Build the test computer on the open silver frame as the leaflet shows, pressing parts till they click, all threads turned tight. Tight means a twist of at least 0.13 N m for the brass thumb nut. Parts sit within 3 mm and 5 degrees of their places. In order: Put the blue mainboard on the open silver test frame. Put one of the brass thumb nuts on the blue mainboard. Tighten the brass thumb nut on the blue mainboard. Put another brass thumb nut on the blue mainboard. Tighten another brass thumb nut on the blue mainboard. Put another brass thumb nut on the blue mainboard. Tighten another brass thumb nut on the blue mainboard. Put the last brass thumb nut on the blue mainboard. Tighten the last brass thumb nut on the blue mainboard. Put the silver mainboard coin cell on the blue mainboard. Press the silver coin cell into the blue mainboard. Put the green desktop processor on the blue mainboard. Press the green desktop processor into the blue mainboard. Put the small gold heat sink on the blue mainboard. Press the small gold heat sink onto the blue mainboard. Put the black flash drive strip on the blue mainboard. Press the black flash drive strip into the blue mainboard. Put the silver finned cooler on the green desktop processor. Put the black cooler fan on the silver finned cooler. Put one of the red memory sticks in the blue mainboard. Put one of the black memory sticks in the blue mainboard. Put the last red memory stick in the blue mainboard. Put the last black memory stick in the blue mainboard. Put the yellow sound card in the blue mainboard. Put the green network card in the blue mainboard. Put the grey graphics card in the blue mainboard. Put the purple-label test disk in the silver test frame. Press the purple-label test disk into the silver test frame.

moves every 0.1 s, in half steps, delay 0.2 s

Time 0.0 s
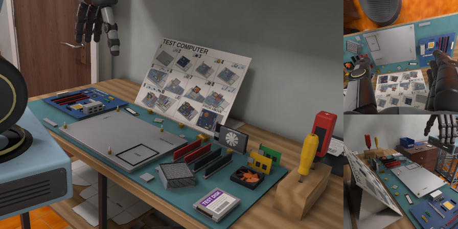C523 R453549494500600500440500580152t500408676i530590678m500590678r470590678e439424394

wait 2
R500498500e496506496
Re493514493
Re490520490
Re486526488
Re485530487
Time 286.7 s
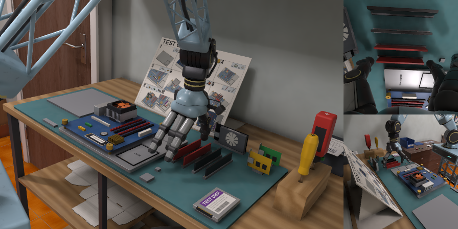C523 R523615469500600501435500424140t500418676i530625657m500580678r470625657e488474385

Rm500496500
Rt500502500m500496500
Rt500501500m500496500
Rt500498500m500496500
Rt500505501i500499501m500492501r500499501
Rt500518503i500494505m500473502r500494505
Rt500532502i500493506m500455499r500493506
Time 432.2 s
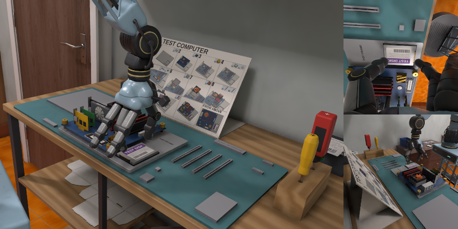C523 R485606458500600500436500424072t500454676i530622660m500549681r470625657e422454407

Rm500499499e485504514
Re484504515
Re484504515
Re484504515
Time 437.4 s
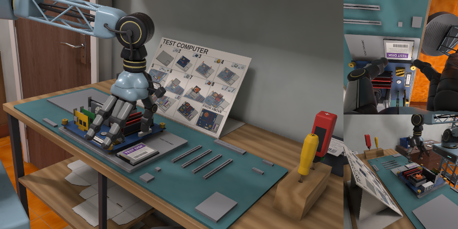C523 R483602458501600500435501424068t500453676i530622660m500544678r470625657e368523471

R412440517t500489500m500511500e411492447
R413444519t500488500m500512500e418494445
R419448519t500487500m500512500e426496449
R432456515e442498456
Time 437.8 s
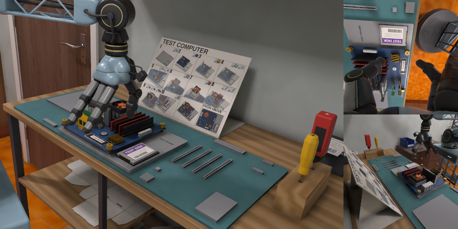C523 R468591462501600500436501423086t500445676i530622660m500554678r470625657e352523463

R446464513t500494500
R462476509
R476486506
R489492503
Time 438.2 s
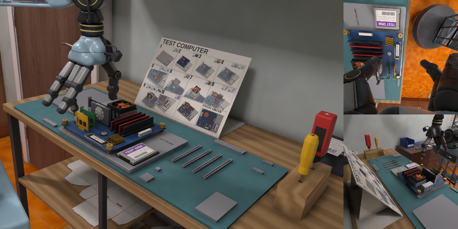C523 R453582465502600500436501423109t500433676i530622660m500565678r470625657e338524453

hold
hold
hold
hold
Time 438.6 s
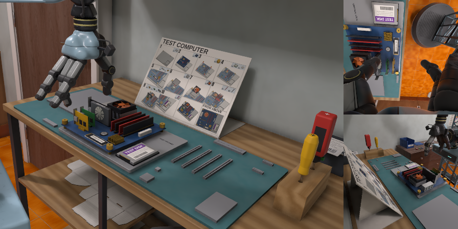C523 R450579466501600500436501423110t500432676i530622660m500565678r470625657e335523451

hold
hold
hold
hold
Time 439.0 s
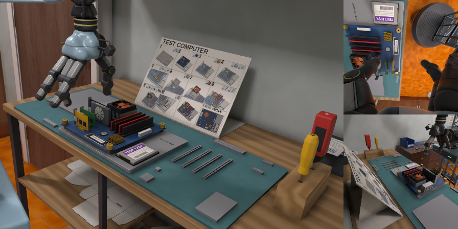C523 R450580466501600500436500423110t500432676i530622660m500565678r470625657e335523451

hold
hold
hold
hold
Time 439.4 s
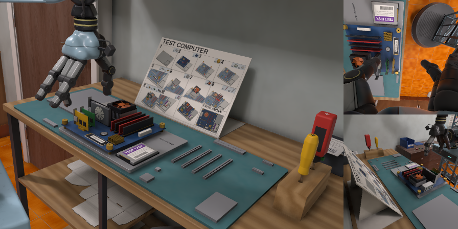C523 R450580466501600500436500423110t500432676i530622660m500565678r470625657e335523451

done
